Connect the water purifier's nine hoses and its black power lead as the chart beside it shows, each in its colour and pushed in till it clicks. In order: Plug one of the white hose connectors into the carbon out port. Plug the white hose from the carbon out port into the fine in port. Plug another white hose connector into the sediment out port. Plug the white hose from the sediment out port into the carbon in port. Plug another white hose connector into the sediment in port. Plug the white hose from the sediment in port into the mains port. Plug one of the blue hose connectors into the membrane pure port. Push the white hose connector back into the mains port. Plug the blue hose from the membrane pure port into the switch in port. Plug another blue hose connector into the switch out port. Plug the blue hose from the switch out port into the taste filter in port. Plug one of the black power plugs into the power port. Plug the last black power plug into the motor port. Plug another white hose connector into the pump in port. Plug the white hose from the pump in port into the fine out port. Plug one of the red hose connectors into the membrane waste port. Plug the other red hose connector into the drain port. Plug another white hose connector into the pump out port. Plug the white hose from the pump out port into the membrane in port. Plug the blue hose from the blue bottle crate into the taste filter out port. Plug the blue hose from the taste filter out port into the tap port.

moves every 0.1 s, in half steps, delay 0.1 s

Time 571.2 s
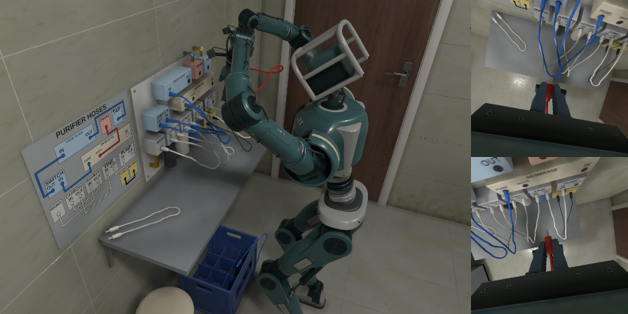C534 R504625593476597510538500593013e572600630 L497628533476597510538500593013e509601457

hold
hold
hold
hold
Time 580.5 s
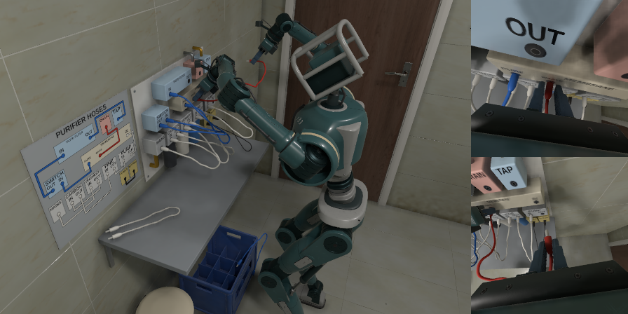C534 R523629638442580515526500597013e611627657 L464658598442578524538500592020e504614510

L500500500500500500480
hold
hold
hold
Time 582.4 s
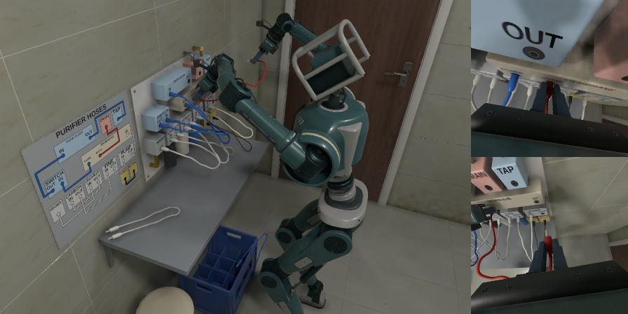C534 R524628638442580515526500597013e611627657 L463658598444580523538500592013e504615512

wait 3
L483500507
L487500505
L493500503
L496500502
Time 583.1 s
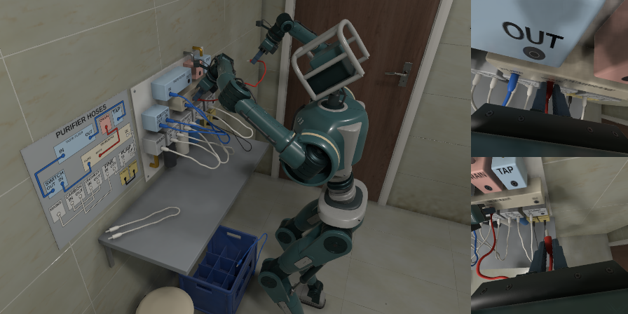C534 R524629638442580515526500597013e611627657 L463658598444579523538500593013e503615511

L500500500
L504500498
hold
hold
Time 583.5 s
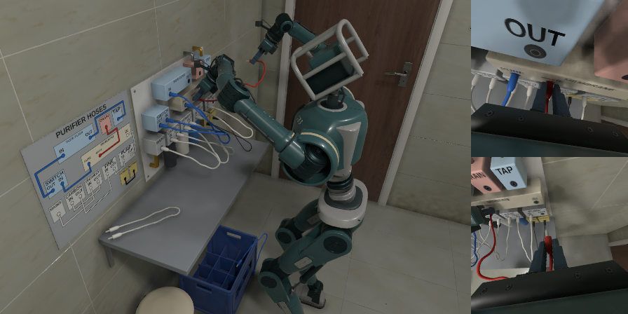C534 R523629638442580515526500597013e611627657 L463658598443578524538500592013e503614510

hold
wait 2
L502500499500500500515
L500500500
hold
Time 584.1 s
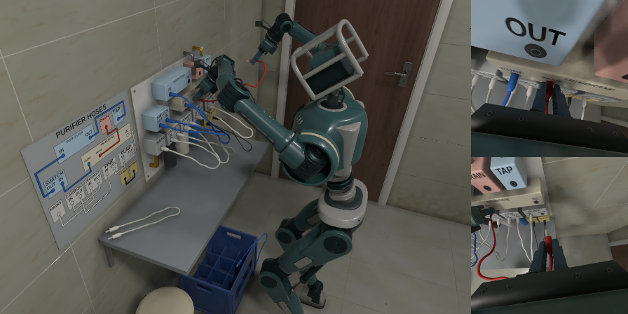C534 R523629638442580515526500597013e611627657 L463658598442578524538499592022e503614510

L500498500
L511486495
R499500498 L524470490499500498500
R488500488 L535458485e514470486
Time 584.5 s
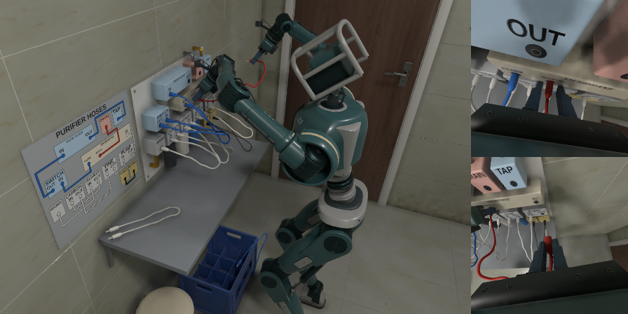C534 R523629638442580515526500597013e611627657 L464657598443578524538500592028e503614510

R475502476 L541454479498502496500e515466479
R459504463 L545454462498502494500e509466464
R448504452 L545460442497502493500e501468445
R438504444 L543470421496502491500e495470426
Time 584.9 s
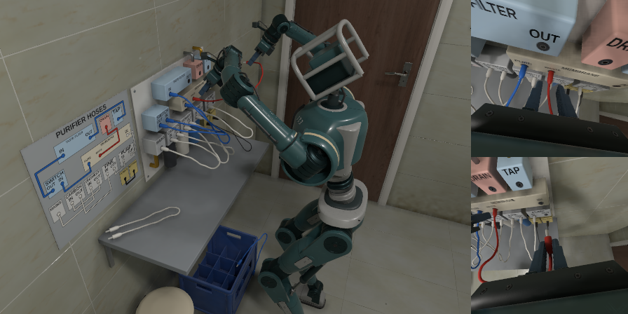C534 R517629632442580515526500597013e604621655 L474646591445580524539499592028e506605501

R431506438 L539482406496502491500e492476412
R427506435501500502500 L536486399496504491500e493484405
R427508433 L536488399496504491500e496490406
R427506435 L538488398494502490500
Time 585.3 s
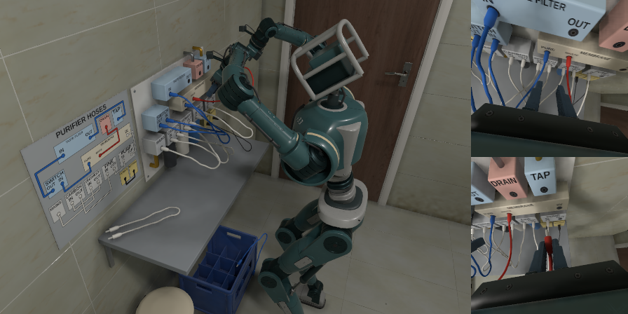C534 R504630620442580515526500597013e593615650 L481642574450583523541499591028e505602487

R428508441 L537490396494502490500
R428512463 L533496397495502489500
R431514485e449492471 L530502395495502489500
R447514503 L525512394494504490500
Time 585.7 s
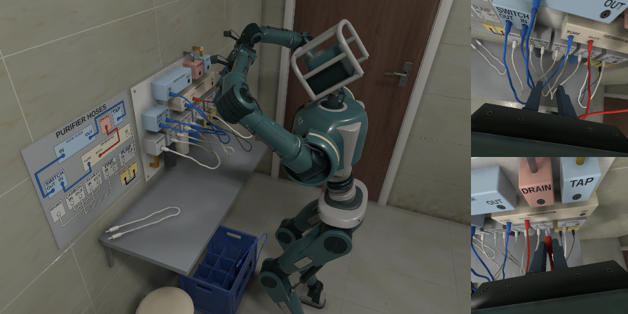C534 R488632609442580515526500597013e578610642 L489640552456587522543499590028e505602467

R466510507 L522520396494504490500e511530407
R480506508 L517528395494504490500e514538408
R490502506 L514536397494502490500e514548410
L508544399493502488500e516556413
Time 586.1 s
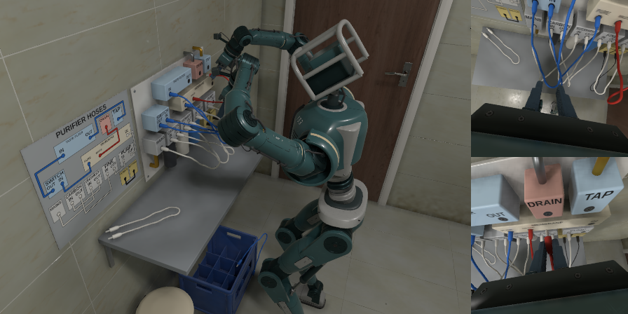C534 R479635610442580515526500597013e572611640 L494645527464591519545499589028e508612441

R500500500502500499500 L504548401493502488500
R500500500 L501554402494504490500
L498558406494504490500
L495562409494502490500
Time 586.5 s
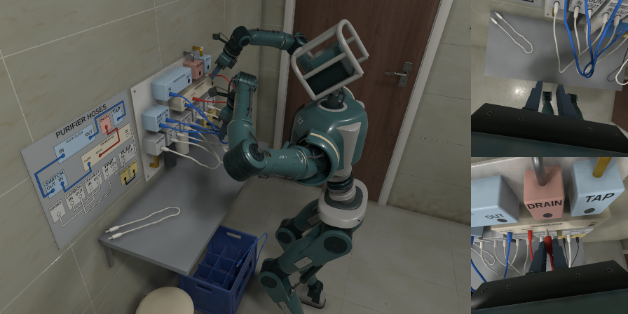C534 R479635610442580516525500597013e572610640 L495654509470594517547499588028e512623427

L492564412492502492500
L491568415492502492500
L490568418494502492500
L490564424494502492500
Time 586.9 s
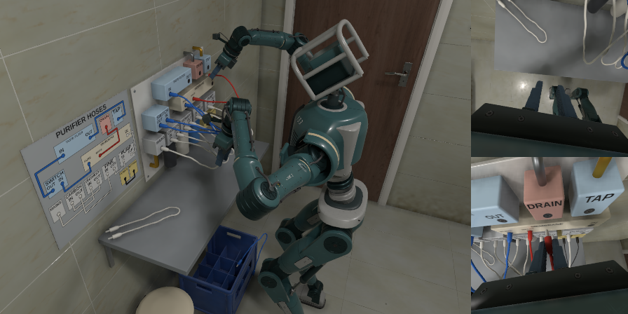C534 R479635610442580516525500597013e572610640 L494669488478597513549500587028e524645411

L491556432495502493500
L492544445496502495500
L494532459496500495500
L498518479
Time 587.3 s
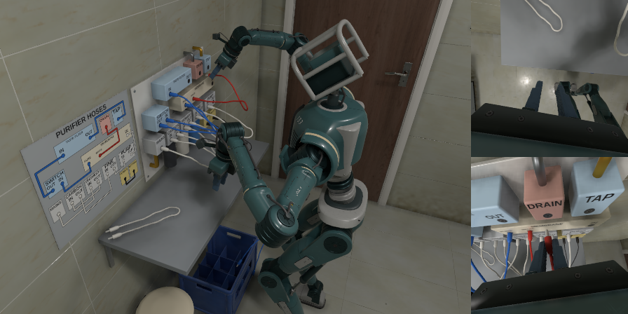C534 R479635610442580516525500597013e572610640 L492680475482598511551499586028e532654406

L500506494
hold
hold
R496500502501504502500
R493500503500508504500
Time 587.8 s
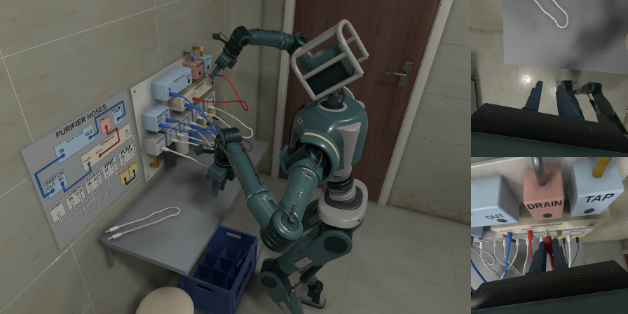C534 R479635610442580516526500597013e572610639 L492682473484598510551500586028e534656406

R489498505500510504500
R490498506502510504500
R490500506502510504500
R489500505502510506500
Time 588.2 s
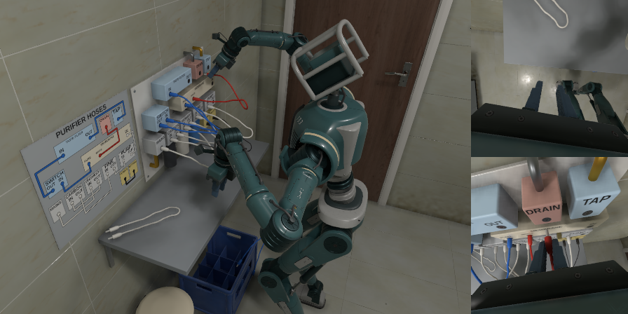C534 R477635611441578520533500594013e571610638 L492682473484598510550500586028e534656406

R487500505502508504500
R485498506502506504500
R486500508501504502500
R485500506
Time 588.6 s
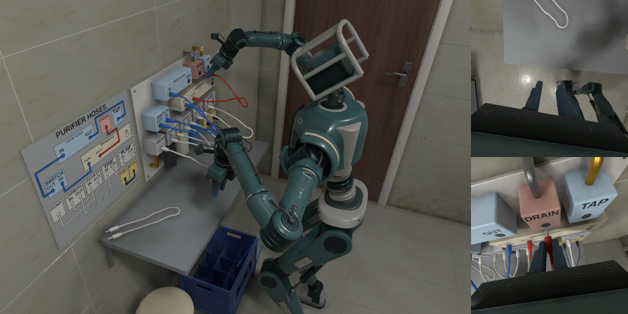C534 R474635612440576524538500593013e569610637 L492682473484598510550500586028e534656406

R487500505
R489500505
R493500503
hold
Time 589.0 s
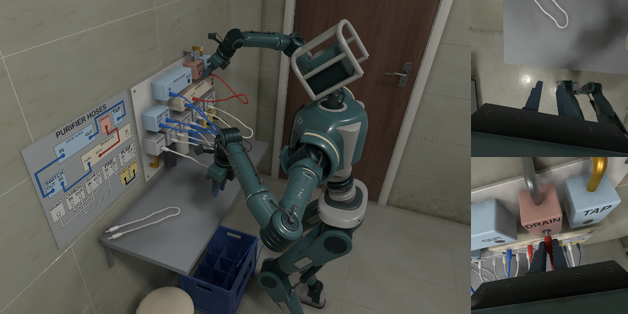C534 R472635613440576525538500592013e568610636 L492682473484598510550500586028e534656406

hold
hold
R493500505
R488500507
R482500508
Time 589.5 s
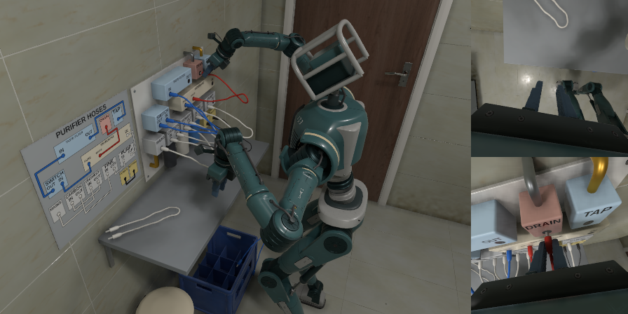C534 R471635613440576524538500592013e567610636 L492682473484598510551500586028e534656406

R482500508
R479500511
R477500512
R480500510
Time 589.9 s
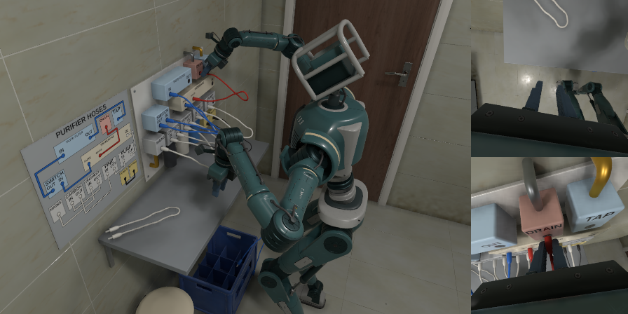C534 R469635614441577524538500592013e565611635 L493682473483598510551500586028e534656406

hold
hold
R486500508
R489500505
R493500503
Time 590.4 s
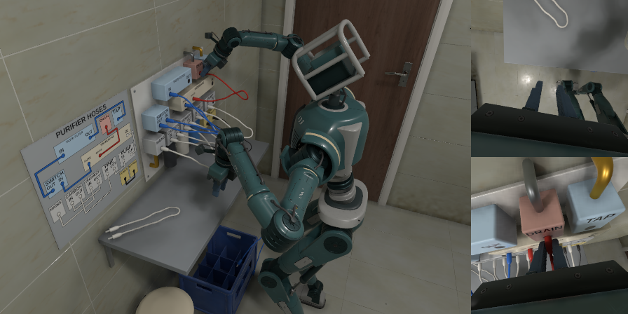C534 R469635614441577524538500592013e565611635 L493682473483598510550500586028e534656406

R496500502e507494501
R500500500
R504500498
hold
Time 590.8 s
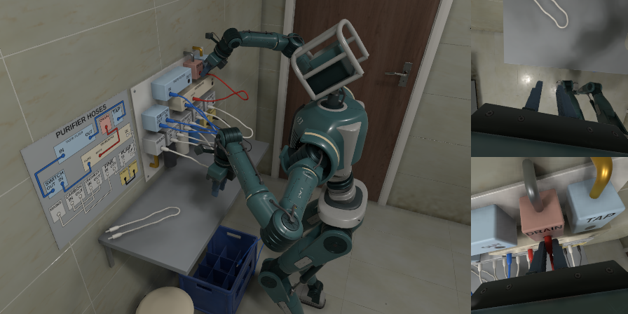C534 R469635614440576525538500592013e566610635 L492682473484598510550500586028e534655406

hold
hold
R502500499500500500515
hold
R500500500
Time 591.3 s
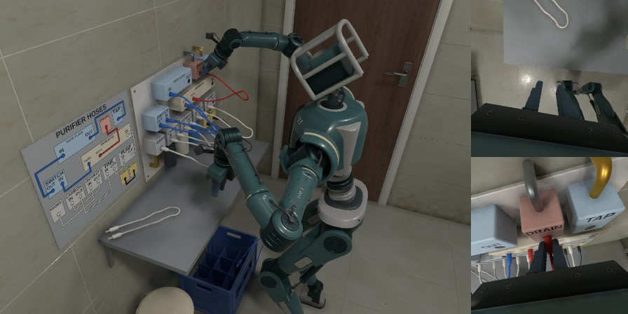C534 R469635614440576525538500592015e566610635 L492682473484598510550500586028e534655406

R500496500
R511486495499500498500
R526470489
R537458485498498496500
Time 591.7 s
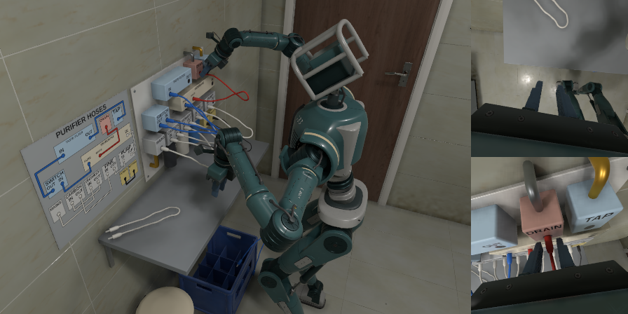C534 R471633613440576525538500592028e568609635 L492682473484598510550500586028e534655406

R545452483498498494500
R560458494496498491500
R578468505495496489500e547486515
R594484517494496485500
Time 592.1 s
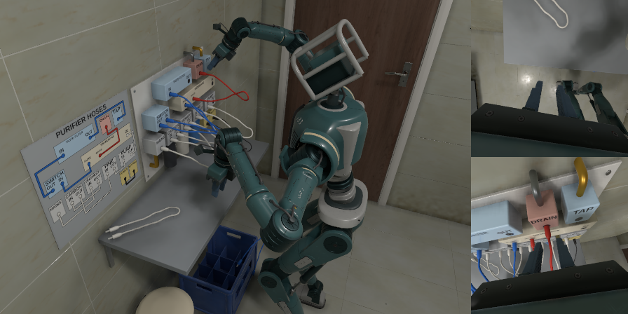C534 R482624611443579522536500593028e575605637 L492682473484598510550500586028e534656405

R603498529492494482500
R604512532492494482500
R603524533494494481500
R599540530494496481500e566532540
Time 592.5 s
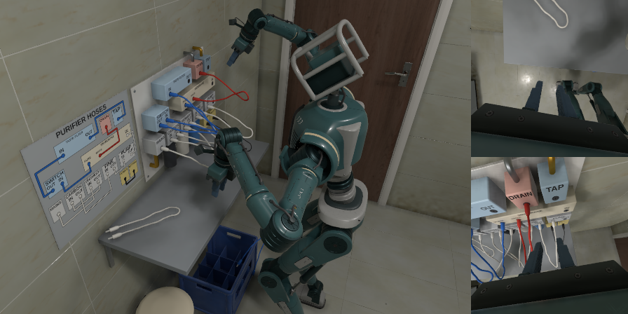C534 R501623616451586517533500594028e585608644 L492682473484598510551500586028e534656406

R592554529495496483500e565540538
R587564527494496485500e563550537
R582572526494496485500e561556533
R577578524496496484500
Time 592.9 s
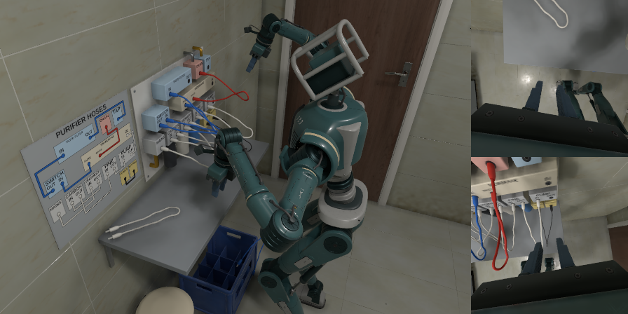C534 R521634623461591512530500595028e599617652 L492682473484598510551500586028e534656406

R573582524496496484500
R570584523496496486500
R568584522497496488500
R565586521497496488500
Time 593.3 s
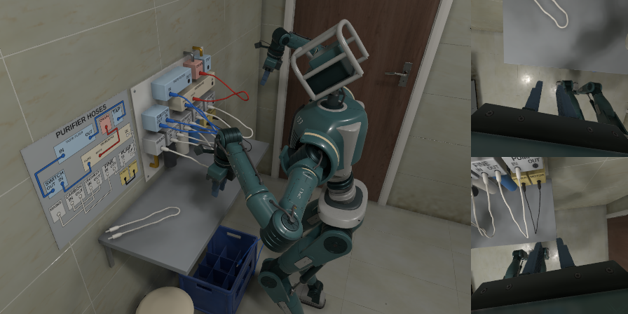C534 R539654629470595508527500596028e615635659 L492682473484598510551500586028e534656406

R562586518495498487500
R557580517495498489500
R552572515498496490500
R541556511499498492500
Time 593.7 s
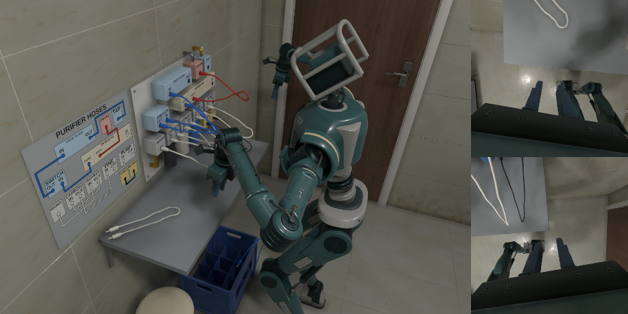C534 R552672633478597505525501597028e628649658 L492682473484598510551500586028e534656406

R529542507500498494500
R515522505
R505506502
hold
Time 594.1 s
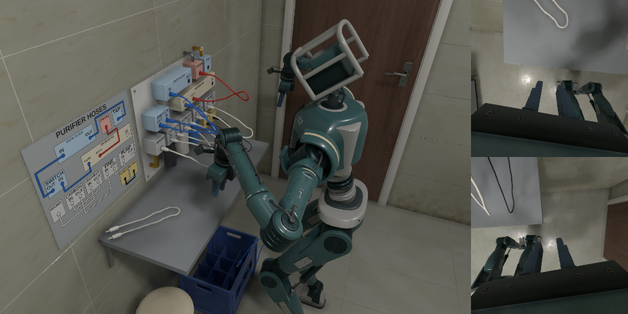C534 R557679634481598505523500597028e632653657 L492682473484598510550500586028e534656406

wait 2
B500501500
B500504500
B499507500
B499509500
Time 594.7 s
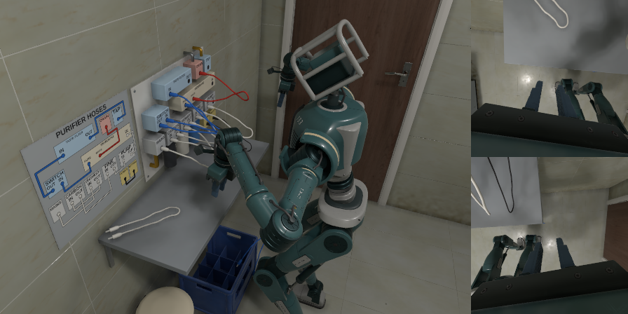C534 R557679634481598505523500597028e632653656 L492682472484598510550500586028e533656405

B499512500
B498514500
B498517500
B498519500
